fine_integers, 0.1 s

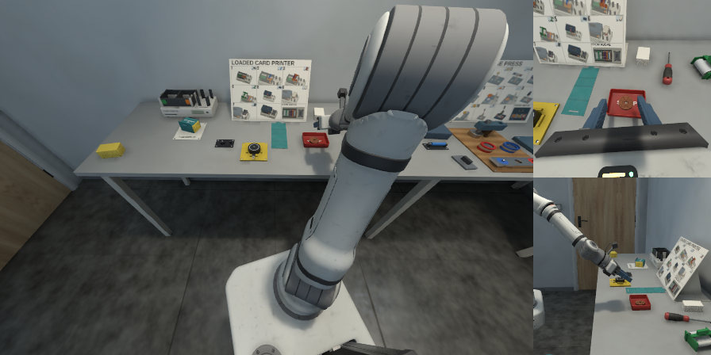R 547 -292 144, 78 -14 -61, -17 -99 2, 54. Base. Camera -3 127 567, 62 -19 -76, -30 -95 0
54732,-29223,14387,27348,-2165,13356,5384,0,0,0

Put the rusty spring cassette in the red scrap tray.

done
